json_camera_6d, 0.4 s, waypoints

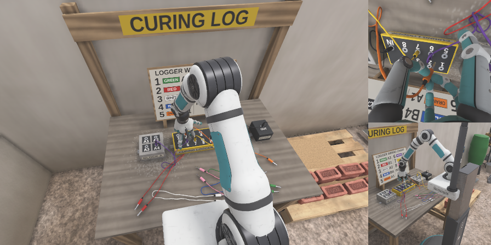R 11 62 1008, 11 52 85, -79 -47 40, 9, tips 0 -12 132, 89 -29 145, 6 10 132, -8 11 131, -99 -32 141. Base. Camera 976, 0 -65 -76
{"arm": {"position": [0.011, 0.062, 1.008], "rotation": [-0.605, 0.712, -0.358, -0.788, -0.470, 0.397], "gripper": 0.009, "thumb": [0.000, -0.012, 0.132], "index": [0.089, -0.029, 0.145], "middle": [0.006, 0.010, 0.132], "ring": [-0.008, 0.011, 0.131], "little": [-0.099, -0.032, 0.141]}, "base": [0.000, 0.000, 0.000]}

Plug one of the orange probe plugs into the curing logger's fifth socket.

{"arm": {"position": [-0.001, 0.091, 1.042], "rotation": [-0.577, 0.728, -0.371, -0.809, -0.448, 0.380], "gripper": 0.000, "thumb": [0.000, -0.007, 0.128], "index": [0.089, -0.029, 0.145], "middle": [0.005, 0.009, 0.130], "ring": [-0.005, 0.005, 0.126], "little": [-0.101, -0.033, 0.140]}, "base": [0.000, 0.000, 0.000]}
